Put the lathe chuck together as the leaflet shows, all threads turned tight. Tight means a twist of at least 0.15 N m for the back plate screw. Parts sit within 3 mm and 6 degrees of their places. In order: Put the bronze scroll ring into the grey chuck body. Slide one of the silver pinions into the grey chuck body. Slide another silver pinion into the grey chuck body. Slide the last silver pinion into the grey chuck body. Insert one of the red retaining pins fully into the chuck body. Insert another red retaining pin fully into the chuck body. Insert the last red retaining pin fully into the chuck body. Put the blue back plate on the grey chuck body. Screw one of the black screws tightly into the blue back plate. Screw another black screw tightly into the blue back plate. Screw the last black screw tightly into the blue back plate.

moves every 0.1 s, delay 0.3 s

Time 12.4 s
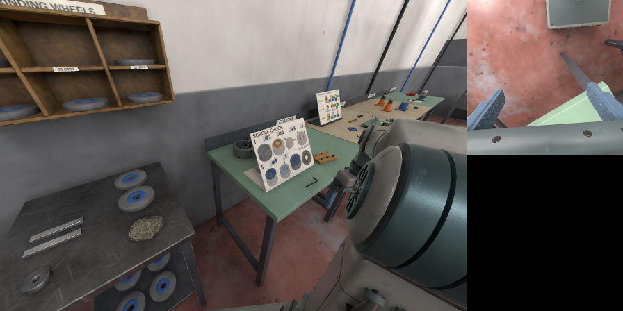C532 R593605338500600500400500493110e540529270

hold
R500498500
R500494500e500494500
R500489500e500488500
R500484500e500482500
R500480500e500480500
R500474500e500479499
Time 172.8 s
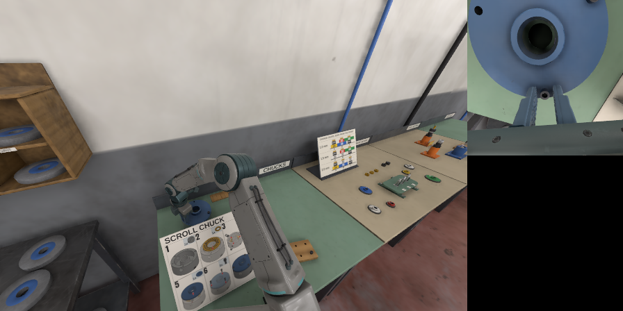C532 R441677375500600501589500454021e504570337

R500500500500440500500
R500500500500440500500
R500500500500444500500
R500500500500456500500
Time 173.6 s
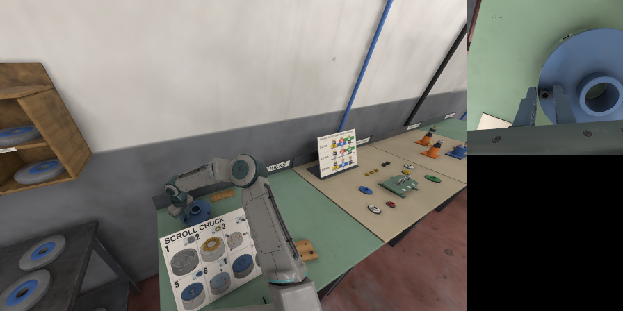C532 R441677375500600501553499585021e513578345

R501500500500500500479
hold
hold
hold
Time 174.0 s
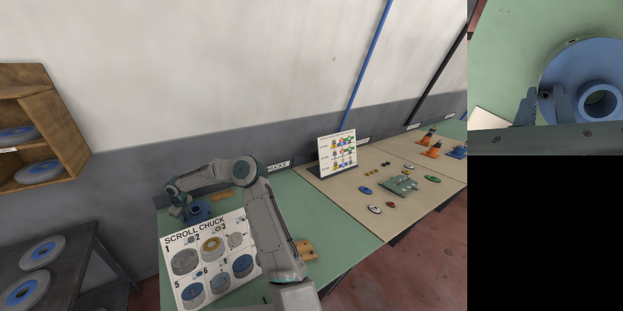C532 R441677375500600501546499589017e514579346

R500500500500502500500
R500500500500510500500
R500500500500520500500
R500500500500536500500
R500500500500550500500
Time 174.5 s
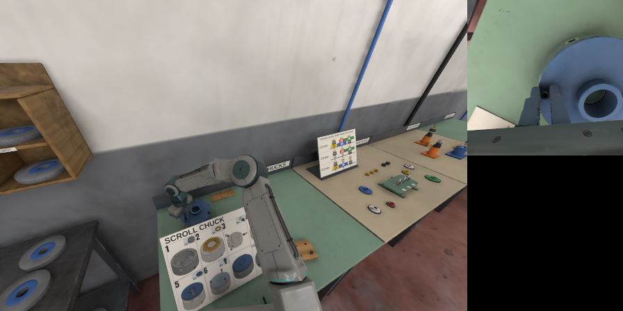C532 R441677375500600501548499588012e514578346

R500500500500558500500
R500500500500560500500
R500500499500560500500
R500500499500561500500
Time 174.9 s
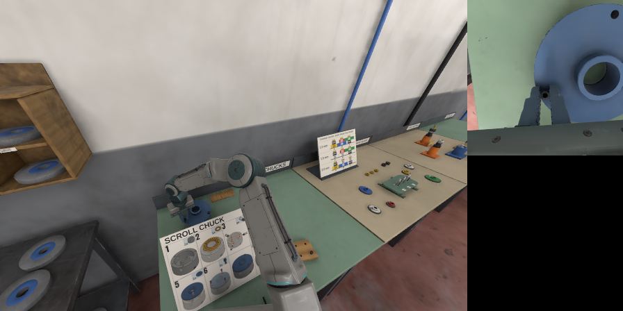C532 R441677375500600501593500537012e510574342

R500500500500561500500
R500500500500560500500
R500500500500560500500
R500500500500561500500
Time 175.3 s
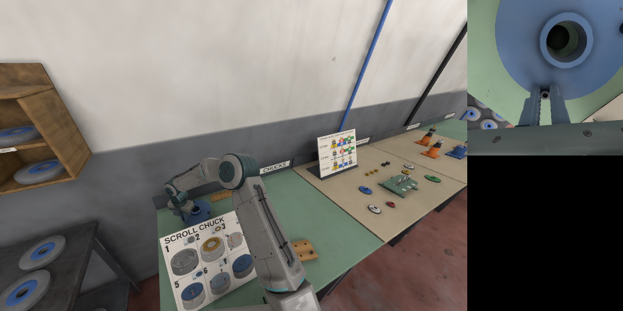C532 R441677375500600501592500461012e505571338

R500500500500561500500
R500499500500560500500
R500499500500560500500
R500499500500560500500
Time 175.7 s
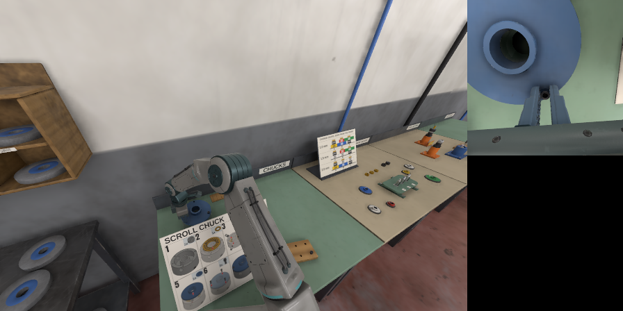C532 R441677375500600500529501404012e499568333

R500499500500560500500
R500499500500560500500
R500499500500561500500
R500499500500561500500
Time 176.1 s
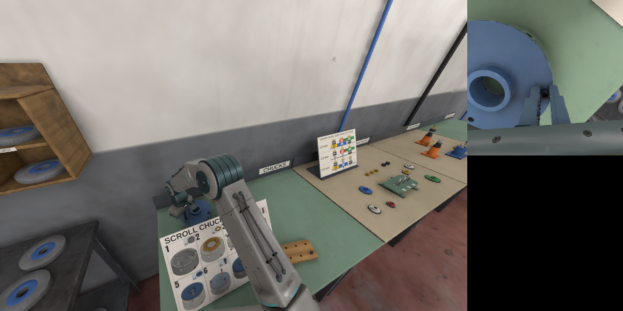C532 R441677375500600500445500416012e493566327

R500499500500560500500
R500499500500560500500
R500499500500561500500
R501499500500561500500
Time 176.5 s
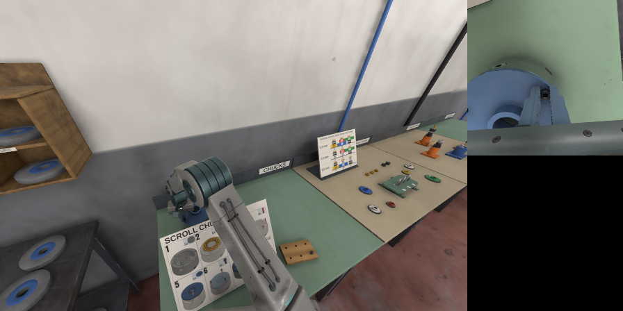C532 R441677375500600500401500490012e487565321

R501499500500560500500
R501499500500560499500
R501499500500560499500
R501499500500560500500
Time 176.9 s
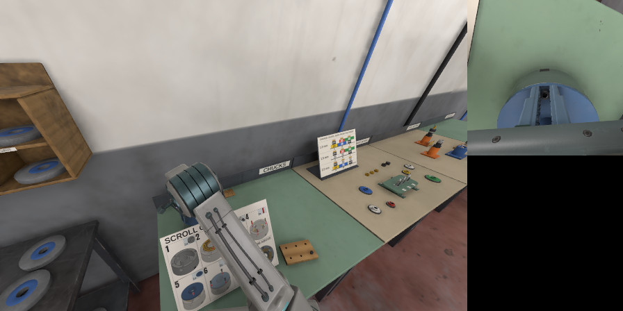C532 R441677375499600500429499570012e481566316

R501499500500561500500
R501499500500560500500
R501499500500559499500
R501498500500556499500
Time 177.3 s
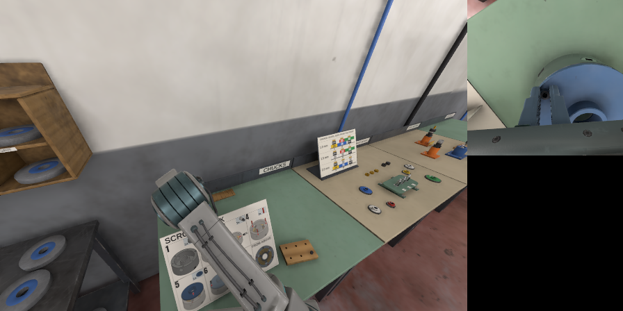C532 R441677375499600500508500600012e474568310

R501498500501545500500
R501498500501530500500
R501498500500515500500
hold
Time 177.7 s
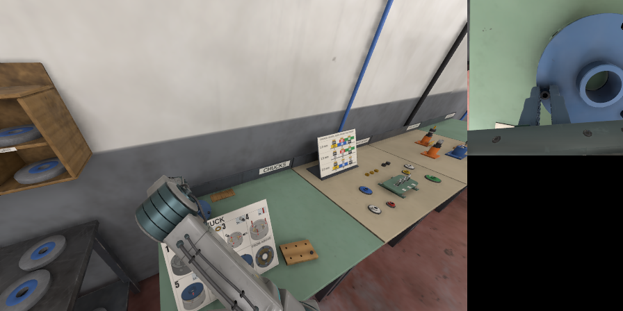C532 R441677375500600500579500561012e468572305

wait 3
R501497500
R501496500
hold
hold
R501496500500500500510
